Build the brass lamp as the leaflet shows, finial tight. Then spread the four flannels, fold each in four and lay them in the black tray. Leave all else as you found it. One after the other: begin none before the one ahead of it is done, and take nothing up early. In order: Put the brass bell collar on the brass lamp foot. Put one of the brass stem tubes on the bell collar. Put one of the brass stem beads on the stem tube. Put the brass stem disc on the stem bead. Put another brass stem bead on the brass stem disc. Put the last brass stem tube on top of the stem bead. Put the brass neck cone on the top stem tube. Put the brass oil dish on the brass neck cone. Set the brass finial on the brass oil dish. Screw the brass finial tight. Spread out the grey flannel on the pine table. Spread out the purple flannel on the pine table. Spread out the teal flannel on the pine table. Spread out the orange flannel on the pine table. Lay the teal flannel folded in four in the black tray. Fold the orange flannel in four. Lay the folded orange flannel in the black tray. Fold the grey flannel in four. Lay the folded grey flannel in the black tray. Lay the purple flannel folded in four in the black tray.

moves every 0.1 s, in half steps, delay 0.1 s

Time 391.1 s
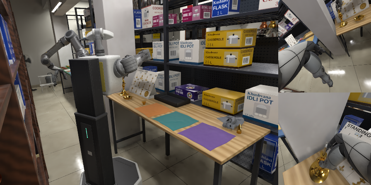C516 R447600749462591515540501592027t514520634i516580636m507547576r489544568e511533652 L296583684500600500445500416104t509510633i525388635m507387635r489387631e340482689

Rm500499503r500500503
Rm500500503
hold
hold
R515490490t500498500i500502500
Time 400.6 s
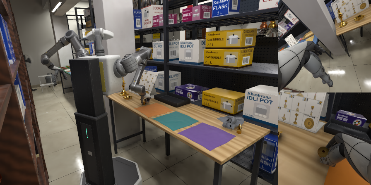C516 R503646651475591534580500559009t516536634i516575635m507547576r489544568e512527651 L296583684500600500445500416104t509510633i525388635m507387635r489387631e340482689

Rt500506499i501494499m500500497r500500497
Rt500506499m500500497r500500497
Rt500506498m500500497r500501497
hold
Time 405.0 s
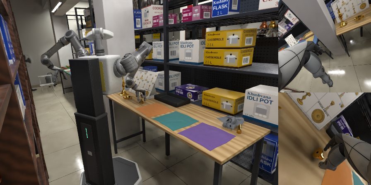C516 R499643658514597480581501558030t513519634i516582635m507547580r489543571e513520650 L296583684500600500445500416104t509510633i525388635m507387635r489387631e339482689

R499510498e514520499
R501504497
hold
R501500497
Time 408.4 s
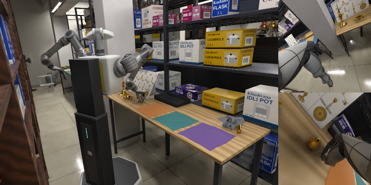C516 R499645658514597480581500558000t518545631i523555632m507548568r489545561e515523650 L296583684500600500445500416104t509510633i525388635m507387635r489387631e339482689

Rt498493504i494509504m499499512r500498510
Rt499496503i494506503r500498511
Rt499496503i491505503m500500510
Rt500501501i497498501
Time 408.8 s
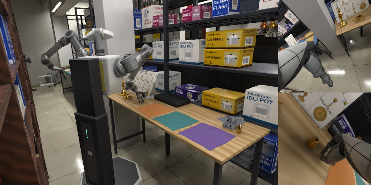C516 R499645658514597480581500558000t517541634i518561635m506547580r489543571e515523650 L296583684500600500445500416104t509510633i525388635m507387635r489387631e340482689

Rt501503500i500496500
Rt500498500i500499500
R499492498499498498500t499494500i499506500
R499482498496496495500t499490500i499510500
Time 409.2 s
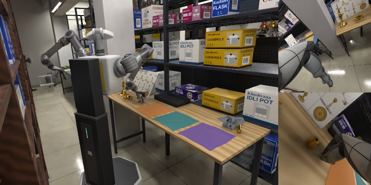C516 R499645658514597480581500559000t517540634i517560636m507547580r489544571e515523650 L296583684500600500445500416104t509510633i525388635m507387635r489387631e340482689

R498470501493494494500t498489500i499512500
R496462501491492493500t498489500i499512500
R497460503490490491500t498489500i499512500
R497462503490490491500t499490500i500511500
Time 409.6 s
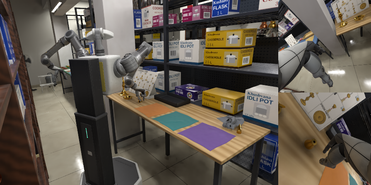C516 R498637659521595475577499564018t515527634i516574636m507547580r489544571e512516649 L296583684500600500445500416104t509510633i525388635m507387635r489387631e339482689

R496472506489488489500t499493500e487488501
R493482509488486485500e493510505
R492492512490486485500e497524508
R492498512490484485500e497532510
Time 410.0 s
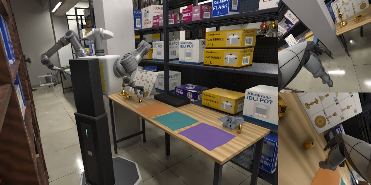C516 R497633661533590470570498571028t514520634i517582636m507547580r489544571e510517650 L296583684500600500445500416104t509510633i525388635m507387635r489387631e340482689

R492500512491482482500e494536511
R492500512491484482500e487534511
R491502510491484482500e479526513
R491500510492484484500
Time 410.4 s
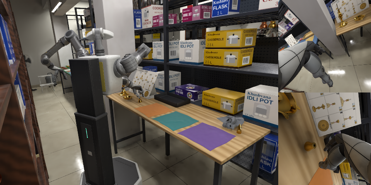C516 R496633664548582468560495580028t514520634i517582636m507547580r489544571e508523652 L296583684500600500445500416104t509510633i525388635m507387635r489387631e339482689

R490500513492484484500
R490500513491482482500
R491500510491482482500
R493502509489484483500
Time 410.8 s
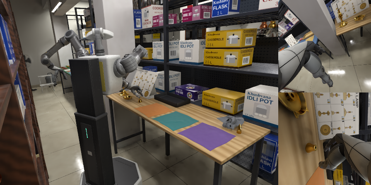C516 R495633667562572470549494587028t514520634i517582636m507547580r489544571e498525655 L296583684500600500445500416104t509510633i525388635m507387635r489387631e339482689

R492502512489484483500
R492500512492484484500e472520507
R492500512492484484500e489524504
R493502509491482482500e495532504
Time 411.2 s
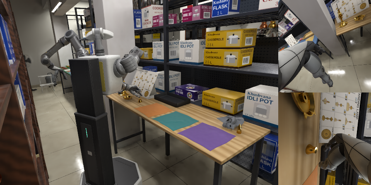C516 R493633670574561472537496593028t514520634i517582636m507547580r489544571e492529656 L296583684500600500445500416104t509510633i525388635m507387635r489387631e340482689

R493502509491482482500e495536504
R493502509492484484500e493530503
R494508507493488488500e494530502
R495518504494490490500e496534501
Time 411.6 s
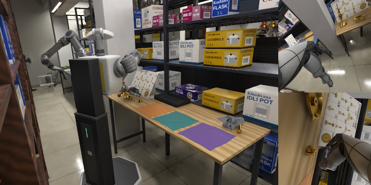C516 R492633673584550478526499597028t514520634i517582636m507547580r489544571e492536657 L296583684500600500445500416104t509510633i525388635m507387635r489387631e340482689

R499528503e506544500
R499536498499498498500e518554497
R501532497e516548496
R501524497e509538496
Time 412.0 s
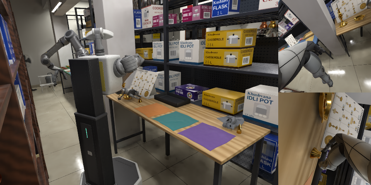C516 R492640674586547479524500597028t514520634i517582636m507547580r489544571e494546657 L296583684500600500445500416104t509510633i525388635m507387635r489387631e339482689

R499512498e506520498
Re502508499
R501498497
hold
Rt501503500i500498500
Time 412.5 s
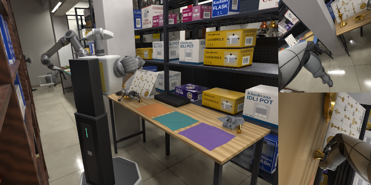C516 R492642674586547479524500597028t514520634i517582636m507547580r489544571e495549656 L296583684500600500445500416104t509510633i525388635m507387635r489387631e340482689

R501500497t501506500i500495500
R501502497t501506500i500494500e506512498
R501502497t501505500i500494500e507514497
Rt501504500i500494500e506510498
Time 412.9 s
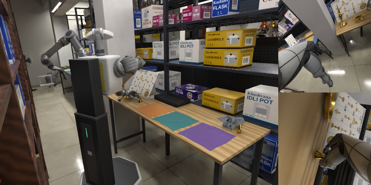C516 R492643674586547479524500597019t515526634i517576636m507547580r489544571e496550656 L296583684500600500445500416104t509510633i525388635m507387635r489387631e340482689

Rt501504500i500494500
Rt501504500i500494500
Rt501504500i500494500
Rt500499500i500494500
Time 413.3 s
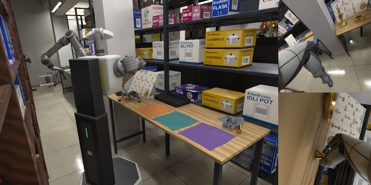C516 R492643674586547479524500597012t515530634i517570636m507547580r489544571e497551656 L296583684500600500445500416104t509510633i525388635m507387635r489387631e340482689

Rt500504499i500495498
Rt501509498i501491497m500500497r500500497
Rt501515496i502488496
Rt501515496m500500496r500500497
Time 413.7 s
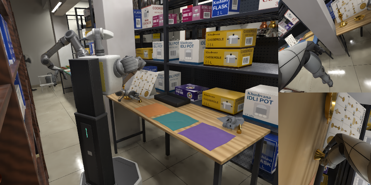C516 R492643674586547479524500597011t515530634i517568635m507547578r489544569e497551656 L296583684500600500445500416104t509510633i525388635m507387635r489387631e340482689

Rt501515496i502488496m500500497r500500497
Rt501514496m500500497r500500497
Rt501514496i502487496m500500497r500500497
Rt501513497m500500497r500501497
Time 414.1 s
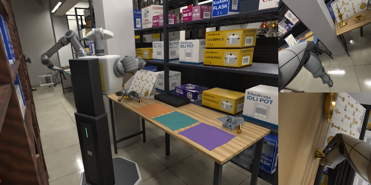C516 R492643674586547479524500597011t515531634i517568635m507548574r489544566e497551656 L296583684500600500445500416104t509510633i525388635m507387635r489387631e340482689

Rt501513497m500500497r500501497
Rt501513497m500500497r500501497
Rt501514496m500500497r500501497
Rt501514496m500500497
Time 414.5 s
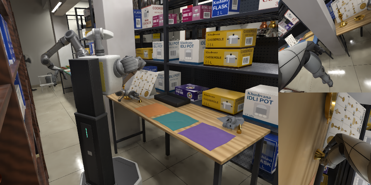C516 R492643674586547479524500597011t515530634i517567635m507548570r489545562e497551656 L296583684500600500445500416104t509510633i525388635m507387635r489387631e340482689

Rt501514496m500501497r500501498
Rt501513497r500501499
Rt501513497
Rt501513497
